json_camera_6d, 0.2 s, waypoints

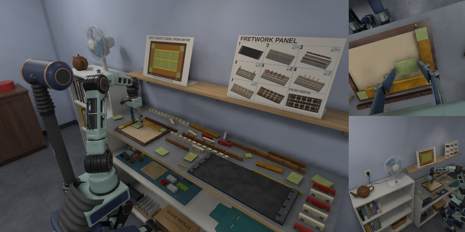R -256 39 1454, 5 90 44, -73 -27 63, 76. Base. Camera 694, -4 -90 -43
{"arm": {"position": [-0.256, 0.039, 1.454], "rotation": [-0.680, 0.352, -0.643, -0.732, -0.271, 0.626], "gripper": 0.076}, "base": [0.000, 0.000, 0.000]}

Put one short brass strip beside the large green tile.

{"arm": {"position": [-0.260, 0.008, 1.472], "rotation": [-0.640, 0.411, -0.649, -0.766, -0.275, 0.581], "gripper": 0.076}, "base": [0.000, 0.000, 0.000]}
